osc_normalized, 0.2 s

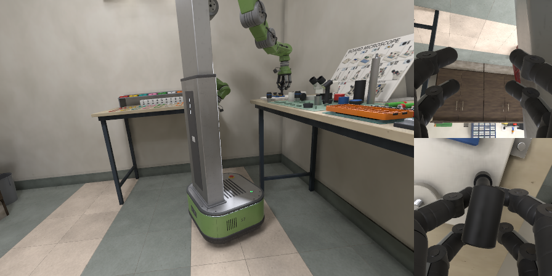R 560 21 889, 0 0 -100, 7 100 0, 9, tips 18 -12 145, 18 13 145, -18 4 146, -18 -5 146. L -11 205 731, -67 8 -74, -11 -99 0, 50, tips 18 33 147, 18 -33 147, -18 -33 147, -18 33 147. Base. Camera -538 -1068 943, 38 89 -26, 91 -41 -8

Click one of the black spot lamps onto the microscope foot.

[0.006, 0.004, 0.024, 0.000, 0.000, 0.000, 0.99, 0.000, 0.000, 0.000, 0.000, 0.000, 0.000, 0.000, 0.000, 0.000, 0.000, 0.000, 0.000, 0.003, 0.001, 0.000, 0.000, 0.000, 0.000, 0.20, 0.000, 0.000, 0.000, 0.000, 0.000, 0.000, 0.000, 0.000, 0.000, 0.000, 0.000, 0.000, 0.000, 0.000, 0.000]
